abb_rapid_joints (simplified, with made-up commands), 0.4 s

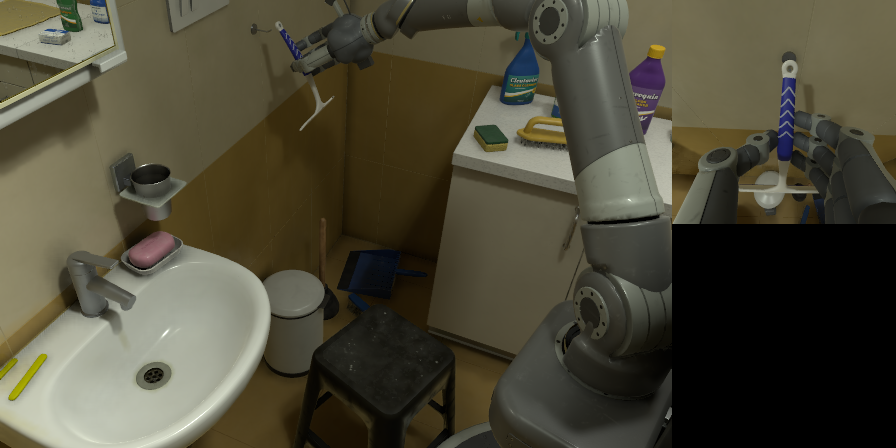R joints 37 36 15 75 42 39 1, 854 -236 930, 82 21 -54, 25 -97 1, 15, tips 0 -18 175, 30 20 177, 0 20 178, -30 20 177. Torso joints 503. Camera 19 691 1455, 49 -62 -61, -77 -63 2
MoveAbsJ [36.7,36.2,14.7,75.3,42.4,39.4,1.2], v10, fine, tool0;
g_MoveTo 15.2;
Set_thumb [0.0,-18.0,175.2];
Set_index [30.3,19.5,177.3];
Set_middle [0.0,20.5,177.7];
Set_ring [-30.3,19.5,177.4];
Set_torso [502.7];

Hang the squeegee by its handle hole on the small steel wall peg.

MoveAbsJ [35.4,37.3,13.8,73.7,41.3,39.3,2.6], v30, fine, tool0;
g_MoveTo 0.6;
Set_thumb [0.0,1.0,167.2];
Set_index [30.3,9.2,173.9];
Set_middle [0.0,9.0,174.0];
Set_ring [-30.3,9.1,173.8];
